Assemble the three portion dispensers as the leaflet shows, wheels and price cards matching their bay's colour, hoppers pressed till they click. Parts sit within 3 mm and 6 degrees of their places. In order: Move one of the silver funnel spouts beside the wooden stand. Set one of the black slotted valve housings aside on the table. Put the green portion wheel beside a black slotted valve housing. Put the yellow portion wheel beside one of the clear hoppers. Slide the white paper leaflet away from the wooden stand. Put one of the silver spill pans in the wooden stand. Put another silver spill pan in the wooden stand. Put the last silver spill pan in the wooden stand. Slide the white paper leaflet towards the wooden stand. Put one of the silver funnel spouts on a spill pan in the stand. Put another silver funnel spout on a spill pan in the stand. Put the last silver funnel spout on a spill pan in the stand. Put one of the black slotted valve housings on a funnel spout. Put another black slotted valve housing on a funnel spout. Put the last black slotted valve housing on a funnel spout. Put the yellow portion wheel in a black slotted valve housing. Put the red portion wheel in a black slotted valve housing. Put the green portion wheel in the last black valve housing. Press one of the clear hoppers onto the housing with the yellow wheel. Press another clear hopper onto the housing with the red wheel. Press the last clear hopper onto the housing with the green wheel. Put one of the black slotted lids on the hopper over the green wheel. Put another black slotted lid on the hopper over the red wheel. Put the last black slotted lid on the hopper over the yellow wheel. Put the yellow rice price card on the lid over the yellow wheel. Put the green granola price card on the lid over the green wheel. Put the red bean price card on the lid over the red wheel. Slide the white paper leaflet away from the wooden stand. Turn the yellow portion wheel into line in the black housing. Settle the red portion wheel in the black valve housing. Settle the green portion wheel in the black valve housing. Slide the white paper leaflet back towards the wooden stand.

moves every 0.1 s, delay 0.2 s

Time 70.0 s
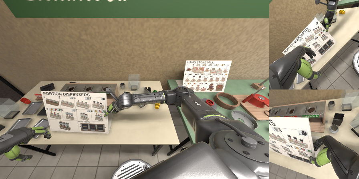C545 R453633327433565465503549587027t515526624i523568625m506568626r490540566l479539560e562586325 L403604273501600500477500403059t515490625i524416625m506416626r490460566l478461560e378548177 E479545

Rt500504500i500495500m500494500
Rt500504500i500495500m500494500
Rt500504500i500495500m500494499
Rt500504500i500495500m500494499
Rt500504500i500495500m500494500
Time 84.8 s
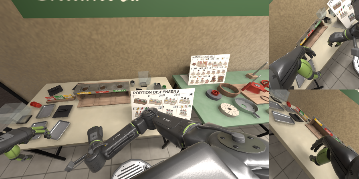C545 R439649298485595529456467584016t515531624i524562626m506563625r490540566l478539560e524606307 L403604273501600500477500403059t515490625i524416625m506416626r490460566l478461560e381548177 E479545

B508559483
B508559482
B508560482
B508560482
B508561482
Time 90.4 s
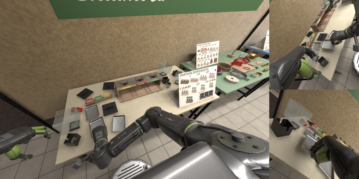C545 R448649302484595528455468583000t515539624i524552625m506553626r491541557l479540552e531605311 L403604273501600500477500403059t515490625i524416625m506416626r490460566l478461560e378548177 E479545

R545484526e545484519
R545485525501501500500e547482516
R545484525r500502499e549480513
R545485525501501501500e551478509
R545485525e552475505
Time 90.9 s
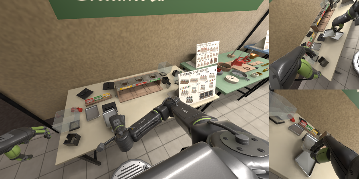C545 R469642315485594530456467583000t515539624i524552625m506553626r490542556l478541551e551599319 L403604273501600500477500403059t515490625i524416625m506416626r490460566l478461560e378548177 E479545

R545484525500501500500e553472500
R545484525500501500500e553470495
R544484525501501500500e552469490
R545485525501501500500e552468484
R545485525e550468478
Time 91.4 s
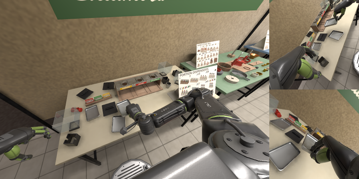C545 R493634329485594530458466584000t515539624i524552625m506553626r490543556l478541551e580584321 L402604273501600500477500403059t515490625i524416625m506416626r490460566l478461560e378548177 E479545

R545485525501501500500e548469473
R545484525e543469469
R545484524501501501500
R544486524
R545487523
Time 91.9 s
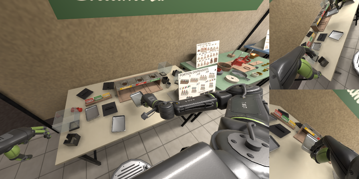C545 R518626344485594532459465584000t515539624i524552625m506553626r490543556l478541551e606567308 L402604273501600500477500403059t515490625i524416625m506416626r490460566l478461560e377548177 E479545

R548490520501501500500
R550495515
R551502509501501501500
R551508503
R549515496501501500500
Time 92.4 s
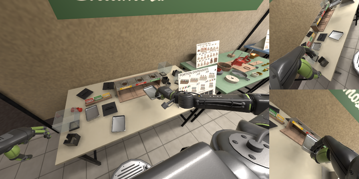C545 R543622355485593533460464584000t515539624i524552625m506553626r490543556l478541551e621555288 L402604273501600500477500403059t515490625i524416625m506416626r490460566l478461560e377548177 E479545

R548520493e508497473
R543525496500501500500
R538529503500501501500
R524529519501501500500 L500499500
R507527536501501500500e488509541
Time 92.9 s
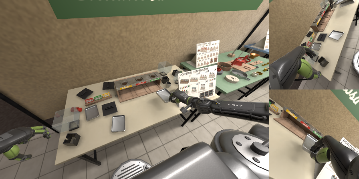C545 R569632354485593534462463585000t515539624i524552625m506553626r490543556l478541551e627550273 L402603273501600500477500403059t515490625i524416625m506416626r490460566l478461560e377548177 E479545

R493522545501501500500m499489494
R484518546
R480515547501501500500
R480513547501502500500e472516542
R480512546e472522535
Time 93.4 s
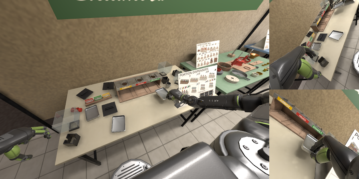C545 R569646374485593535463462585000t515539624i524552625m507553626r490543556l478541551e619557291 L402604273501600500477500403059t515490625i524416625m506416626r490460566l478461560e377548177 E479545

R480513546e470524531
R481513544501501501500e468526528
R482511542e470531519
R485508534e476533510
R490506524e482532503
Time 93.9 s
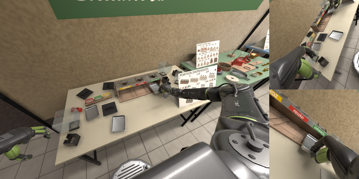C545 R559654400485592535464462585000t515539624i524552625m507552626r490543556l478541551e603568311 L402604273501600500477500403059t515490625i524416625m506416626r490460566l478461560e377548177 E479545

R494503515e487527498
R498502507e492522495
R500501503e495513495
hold
R500497500501500500500
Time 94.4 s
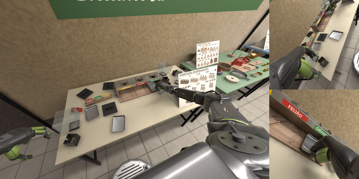C545 R554658410485592535465462586000t515539624i524552625m507553626r490543556l478541551e594584312 L403604273501600500477500403059t515490625i524416625m506416626r490460566l478461560e377548176 E479545

R500498499
hold
hold
hold
hold
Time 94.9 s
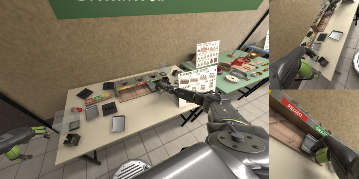C545 R555658410486592536465462585000t515539624i524552625m507552626r490543556l478541551e594585312 L402604273501600500477500403059t515490625i524416625m506416626r490460566l478461560e377548176 E479545

R495503500501501501500e494492508
R496505502501503500500e490485515
R500504503502503499500e492492510
R503505501501502499500
R501504499
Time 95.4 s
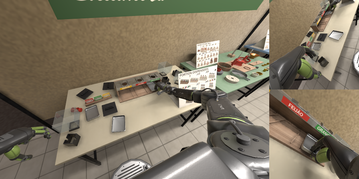C545 R553659411486592537467461586000t515539624i524552625m507552626r490543556l478541551e591581315 L402604273501600500477500403059t515490625i524416625m506416626r490460566l478461560e377548176 E479545

hold
hold
hold
hold
R501499499
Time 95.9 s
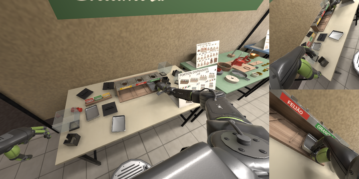C545 R554660412487592538468460586000t515539624i524552625m507553626r490543556l478541551e590582316 L402604273501600500477500403059t515490625i524416625m506416626r490460566l478461560e377548177 E479545

R501496499
R501495499499500500500
R501494499e503501498
Re503503497
hold
Rt503518493i497491497m498488493
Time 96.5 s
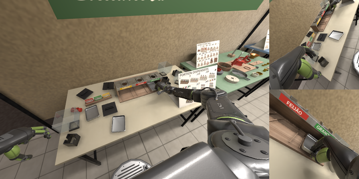C545 R554659411487592537468461586000t515539624i524552625m507552626r490543556l478541551e591581315 L403604273501600500477500403059t515490625i524416625m506416626r490460566l478461560e377548176 E479545

hold
hold
hold
hold
hold
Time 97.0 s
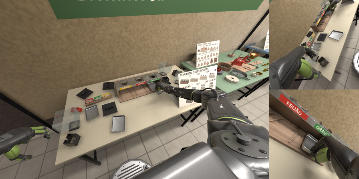C545 R554659411487592536468461586000t515539624i523552626m505552626r490543556l478541551e592581315 L402604273501600500477500403059t515490625i524416625m506416626r490460566l478461560e377548176 E479545

hold
R500498498
hold
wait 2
R499500499501499500500
R498501499502499499500
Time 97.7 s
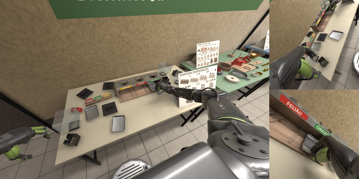C545 R554659411487592536468461586000t515539624i523552626m505552626r490543556l478541551e592581315 L403604273501600500477500403059t515490625i524416625m506416626r490460566l478461560e377548176 E479545

R499503499
R499502500
R500502499
hold
R500499499t502517494i498490496m501489494
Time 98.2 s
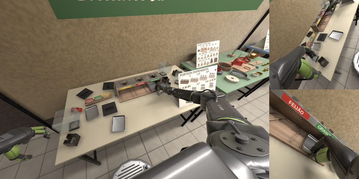C545 R554661411488592538466460585000t515539624i523552626m505552625r490543556l478541551e591584314 L403604273501600500477500403059t515490625i524416625m506416626r490460566l478461560e377548176 E479545

hold
hold
hold
Rt501514495i498493497m498492495
Rt500505498i499498499m499497498
Rt500499500i500501500m500501500
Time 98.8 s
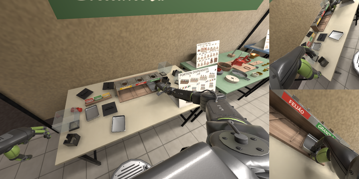C545 R554661411488592538467460586000t515539624i524552626m508552625r490543556l478541551e591584314 L402604273501600500477500403059t515490625i524416625m506416626r490460566l478461560e377548176 E479545

Rt500497500i500503500m500503500
Rt500495500i500505500m500505500
Rt500492500i500509499m499509499r500498504l500500503
Rt500495500i500507499m499506499l500499503
Rt500499500i500504500m498503500r500498507l501498506
